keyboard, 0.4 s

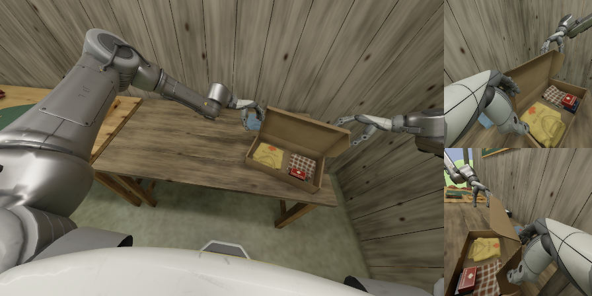R 529 480 443, -47 88 -5, -45 -19 87, 70, tips 12 9 134, 25 96 136, 7 95 135, -12 96 131. L 154 485 532, 39 88 -26, -80 19 -57, 70, tips 12 -8 134, 24 -95 136, 6 -95 136, -11 -96 131. Base. Head 9 52. Camera 734, 0 79 62, 100 0 0

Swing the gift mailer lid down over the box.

R> a4 f6 x1 thumb 0 -3 0 index 0 1 0 middle 0 -2 0 ring 0 -2 0 L> d9 f2 s2 x10 thumb 0 -10 0 index 0 5 0 middle -1 4 0 ring 0 2 0
